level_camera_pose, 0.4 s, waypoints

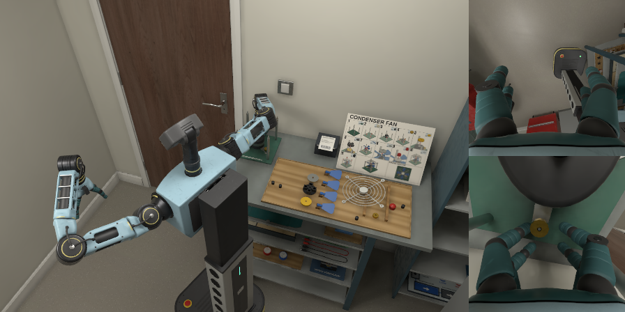R 99 1415 1701, -2 100 -8, -100 -2 9, 39, tips 18 -29 131, 19 26 131, -19 26 131, -19 -26 131. L -623 1143 957, 0 100 0, 64 0 77, 112, tips 19 66 131, 19 -66 131, -19 -66 131, -19 66 131. Base. Camera 1457, -2 69 73, 100 4 0
R525854675498600492400498509039t500500500i500500500m500500500r500500500 L344786489500600500564500577112t500500500i500500500m500500500r500500500 B500500500

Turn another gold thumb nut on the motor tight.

R531854674502599490400502509036t501503499
